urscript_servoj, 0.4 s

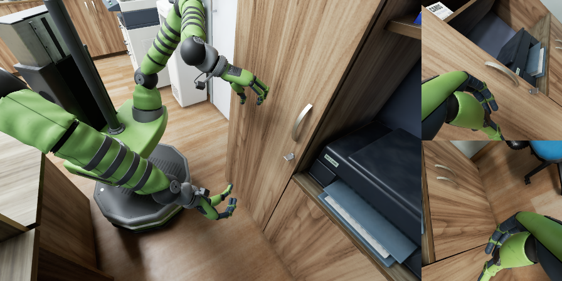R joints 17 18 5 123 65 8 14, 629 -235 759, 45 81 -38, 37 -56 -74, 35, tips 15 16 147, 23 66 143, 6 67 143. L joints -1 33 56 102 -99 78 71, 627 19 969, 35 33 -88, -94 13 -33, 46, tips 15 -10 146, 23 -71 144, 6 -71 144. Torso joints 225. Camera 668 -566 1371, -21 65 -73, 96 29 -1
servoj([0.2988, 0.3224, 0.0957, 2.1535, 1.1377, 0.1442, 0.2371]) # right
rq_move(179) # right
set_thumb([0.015, 0.016, 0.147]) # right
set_index([0.023, 0.066, 0.143]) # right
set_middle([0.006, 0.067, 0.143]) # right
servoj([-0.0098, 0.5728, 0.9710, 1.7842, -1.7342, 1.3662, 1.2309]) # left
rq_move(156) # left
set_thumb([0.015, -0.010, 0.146]) # left
set_index([0.023, -0.071, 0.144]) # left
set_middle([0.006, -0.071, 0.144]) # left
set_torso([0.225])

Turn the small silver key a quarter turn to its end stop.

servoj([0.5722, 0.4680, 0.5412, 2.0904, 1.3216, -0.0955, 0.1646]) # right
rq_move(173) # right
set_thumb([0.015, 0.014, 0.146]) # right
set_index([0.023, 0.068, 0.143]) # right
set_middle([0.006, 0.068, 0.144]) # right
servoj([-0.0807, 0.6606, 0.9268, 1.6588, -1.7934, 1.3087, 0.9498]) # left
rq_move(155) # left
set_thumb([0.014, -0.010, 0.146]) # left
set_index([0.023, -0.072, 0.144]) # left
set_middle([0.006, -0.072, 0.143]) # left
set_torso([0.226])
